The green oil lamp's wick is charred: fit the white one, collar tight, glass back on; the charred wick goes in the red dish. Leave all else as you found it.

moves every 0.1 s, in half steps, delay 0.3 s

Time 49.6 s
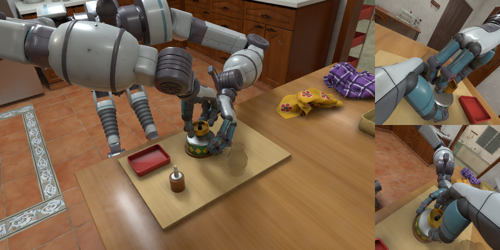C534 R503617419497600500565502576059t522519653i534598655m509598655e381534405 L504631421426547452446500584084t522493653i530389655m506389655e576619575

hold
Rt500502500i500498500m500498500
Rt500505500i500495500m500495500
Ri500495500m500495500
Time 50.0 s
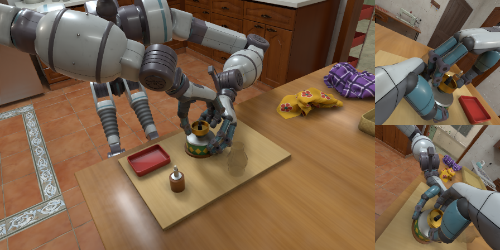C534 R503617419500600501587500549059t522519653i534598655m509598655e376526407 L504631421426547452446500584084t522493653i530389655m506389655e576619575

Rt500504500i500495500m500495500
Rt500504500i500494500m500495500
Rt500499500i500499500m500499500
Rt500506499i499497499m500497499
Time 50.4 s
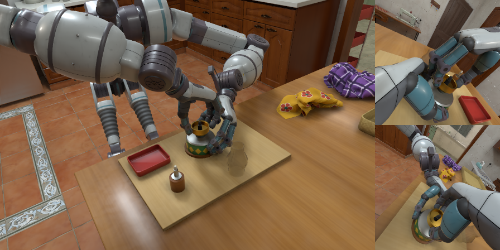C534 R503617419500600501587500549051t522522653i534594655m509594655e376526407 L504631421426547452445500584084t522493653i530389655m506389655e576619575

Rt500513498i499494499m499495498
Rt501518497i499491498m499492497
hold
Rt501518497i499490498m500491498
hold
Lt499483500i498511500m501508499
hold
R500500500500486500500
R500500500500466500500
